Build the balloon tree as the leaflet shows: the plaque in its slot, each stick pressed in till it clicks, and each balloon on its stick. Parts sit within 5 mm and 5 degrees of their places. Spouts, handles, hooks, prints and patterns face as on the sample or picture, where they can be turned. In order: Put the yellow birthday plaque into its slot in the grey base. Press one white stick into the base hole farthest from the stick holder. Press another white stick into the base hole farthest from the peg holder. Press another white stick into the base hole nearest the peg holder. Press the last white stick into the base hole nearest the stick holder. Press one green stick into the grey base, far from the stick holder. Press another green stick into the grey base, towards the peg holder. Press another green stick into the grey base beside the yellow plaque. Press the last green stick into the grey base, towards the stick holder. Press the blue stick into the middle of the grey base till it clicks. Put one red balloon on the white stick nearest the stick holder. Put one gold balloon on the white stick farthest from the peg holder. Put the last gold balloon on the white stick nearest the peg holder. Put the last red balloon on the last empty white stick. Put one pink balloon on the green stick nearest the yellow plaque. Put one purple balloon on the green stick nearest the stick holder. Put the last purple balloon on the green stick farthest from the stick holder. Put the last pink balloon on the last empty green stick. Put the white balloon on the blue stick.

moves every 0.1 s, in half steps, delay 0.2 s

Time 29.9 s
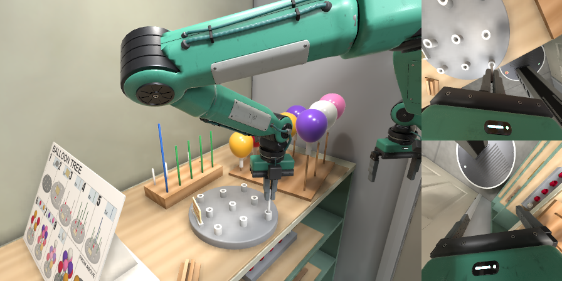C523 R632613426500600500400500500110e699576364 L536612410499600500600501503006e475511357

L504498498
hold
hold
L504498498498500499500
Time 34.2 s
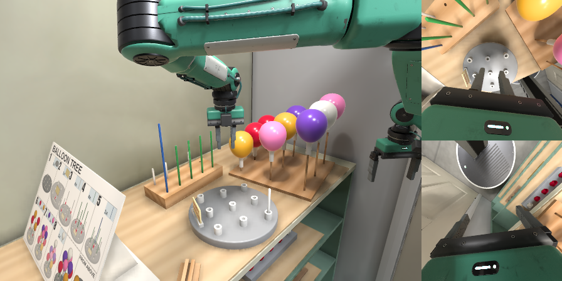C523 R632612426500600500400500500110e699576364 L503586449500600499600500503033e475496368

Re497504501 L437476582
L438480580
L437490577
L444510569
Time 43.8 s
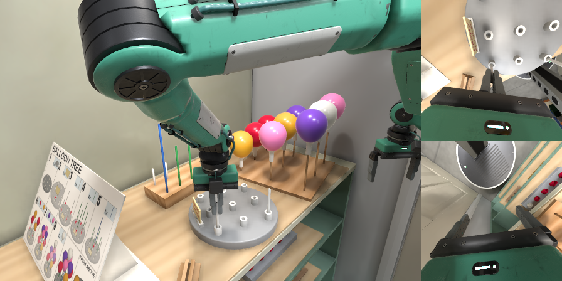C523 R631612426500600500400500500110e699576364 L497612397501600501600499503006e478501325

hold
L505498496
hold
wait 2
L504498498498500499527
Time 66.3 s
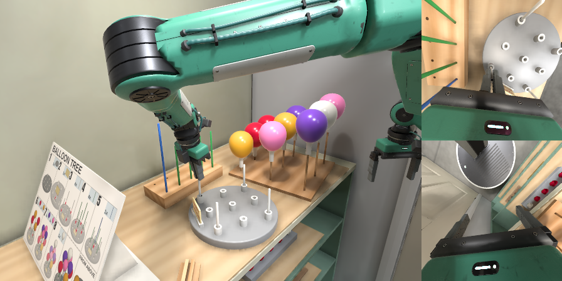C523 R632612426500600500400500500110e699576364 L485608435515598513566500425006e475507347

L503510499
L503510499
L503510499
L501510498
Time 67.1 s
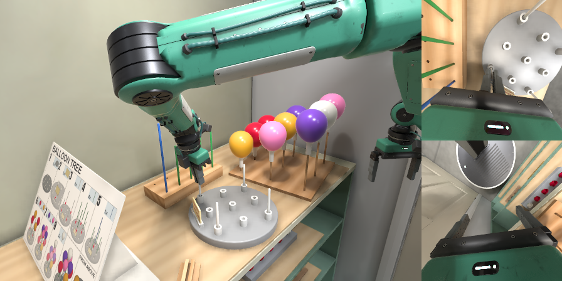C523 R632612426500600500400500500110e699576364 L485612435515598514566500425006e475509349

L502498501500500500500
hold
hold
L503498499
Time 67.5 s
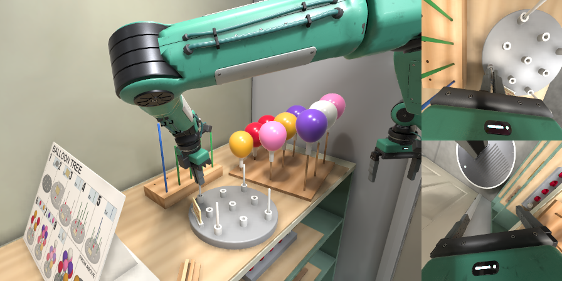C523 R632613426500600500400500500110e699576364 L485612435516598513566499425006e475509349

hold
hold
hold
L503496499
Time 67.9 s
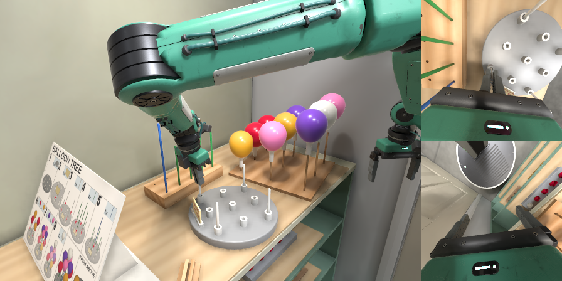C523 R632612426500600500400500500110e699576364 L485612435516598513566499425006e475509349

hold
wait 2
L503496499502500501527
hold
hold
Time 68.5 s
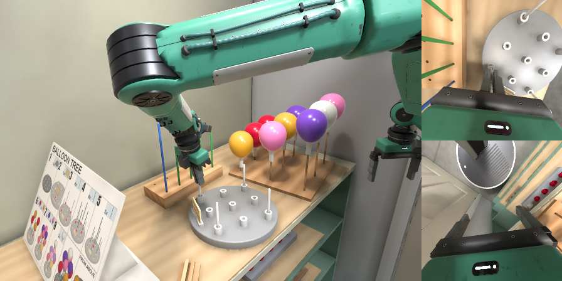C523 R632612426500600500400500500110e699576364 L485612435516598513566500425006e475509348

hold
L503492499
L503484499
L501470503499500502500
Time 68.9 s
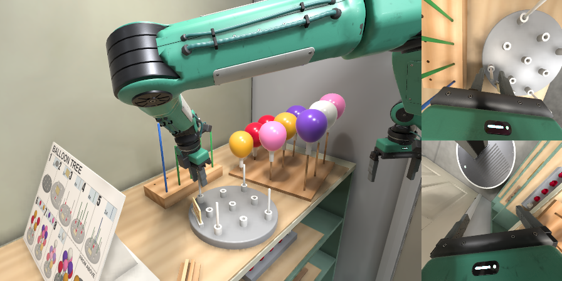C523 R632612426500600500400500500110e699576364 L485612435516598514566500425033e475509348

L500452507
L496436519496500502500
L493424533494500506500
L489418547493500508500
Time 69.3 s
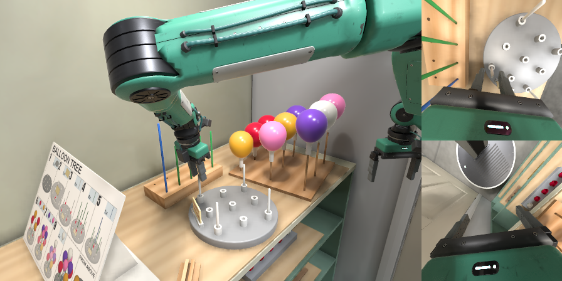C523 R632612426500600500400500500110e699576364 L484604436515598513566500425033e474506347

L484420560492500509500e496472551
L479432569490500510500
L478450575490500510500
L480468571491500511500
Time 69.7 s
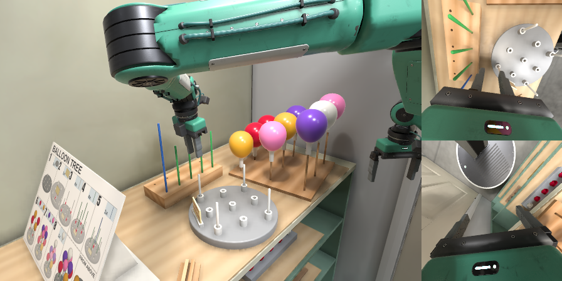C523 R632612426500600500400500500110e699576364 L481587448509599508566500425033e474500358

L484482560494500510500
L489494544496500507500
L492504526497500505500
L498506512
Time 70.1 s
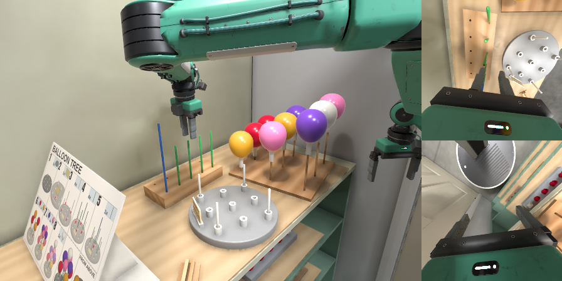C523 R632613426500600500400500500110e699576364 L476581462502600501566500425033e476500373

L501502505
L502498501500500500500
hold
hold
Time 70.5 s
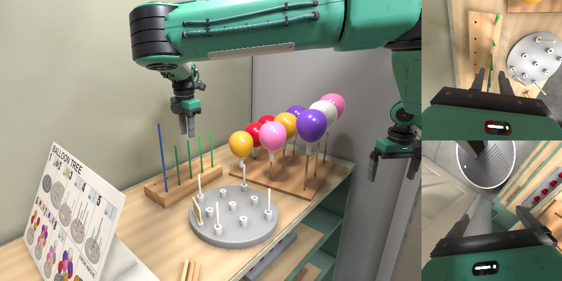C523 R632612426500600500400500500110e699576364 L475583465500600500566500425033e476500376

hold
L503508499
L503518499
L503532499
L503544499
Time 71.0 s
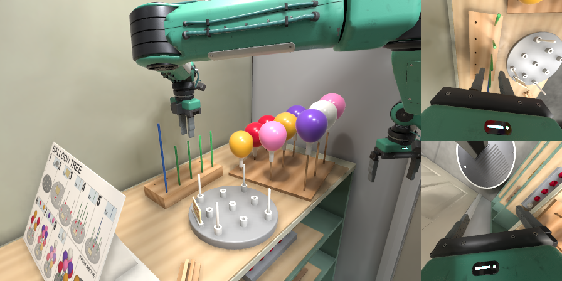C523 R632612426500600500400500500110e699576364 L475584465500600500566500425033e476501376

L503550499
L503544499e505516515
L502532497
L503516499
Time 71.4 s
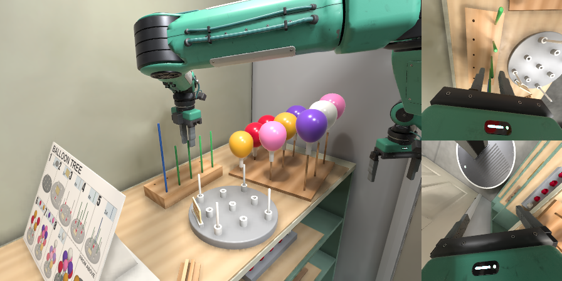C523 R632613426500600500400500500110e699576364 L475596465500600500566500425033e477506379

L503506499
L503500499
hold
L503498499499500502467
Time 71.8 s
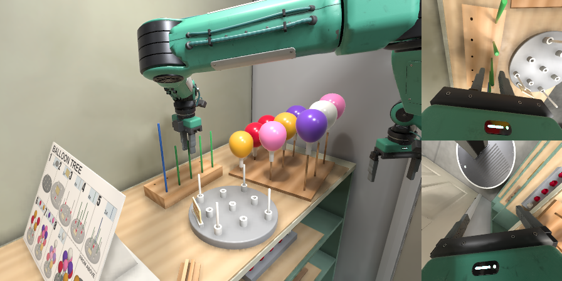C523 R632612426500600500400500500110e699576364 L475598465500600500566500425033e478507379

hold
L503496499500500500500
hold
hold
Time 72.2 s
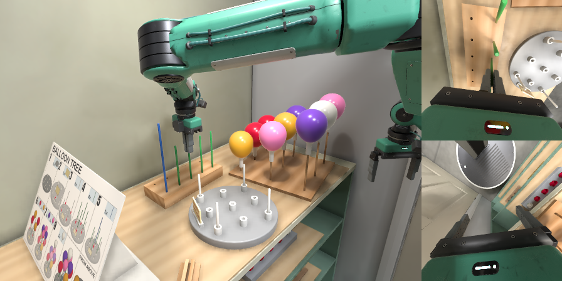C523 R632612426500600500400500500110e699576364 L475598465500600500566500425006e478507379

hold
L503492499
L503484499
L504470500
L504458500
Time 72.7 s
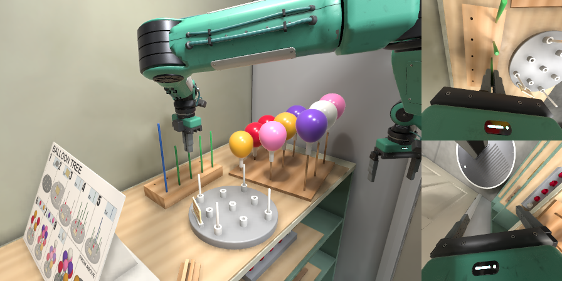C523 R632612426500600500400500500110e699576364 L475597465500600500566500425006e478506379

L504448498
L505440496
L511440488
L520448477
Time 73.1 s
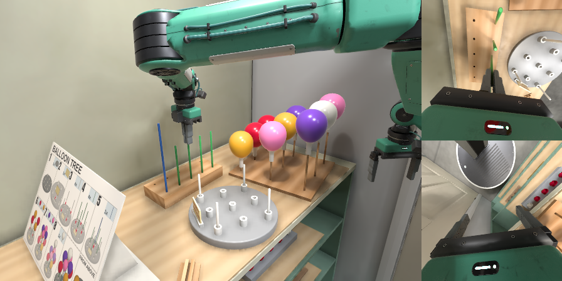C523 R632612426500600500400500500110e699576364 L475586465500600500566500425006e476501376

L529460461
L537474447
L547488435
L555498423e494492439
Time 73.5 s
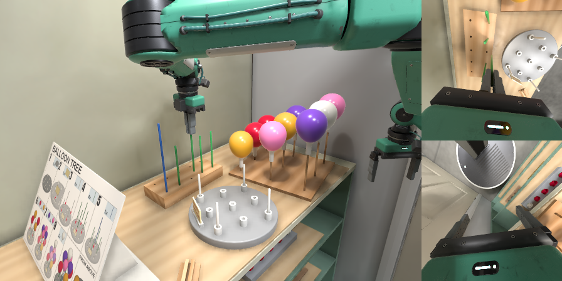C523 R632612426500600500400500500110e699576364 L481577455500600500566500425006e474498367

L559504416e496490435
L559504416
L562506416
L561506417
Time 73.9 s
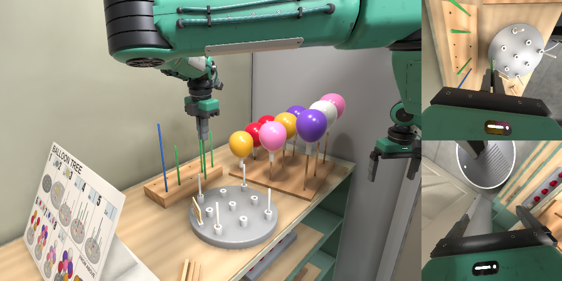C523 R632613426500600500400500500110e699576364 L492578439500600500566501425006e473496352

L559508416
L559512416
L557514420
L553514427
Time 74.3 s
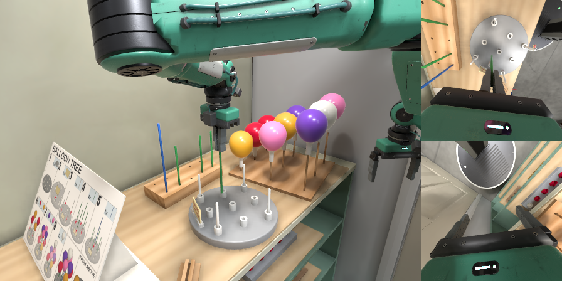C523 R632612426500600500400500500110e699576364 L505581421500600500566500425006e475497338

L544514440
L536514454e507498476
L525510468
L515504481
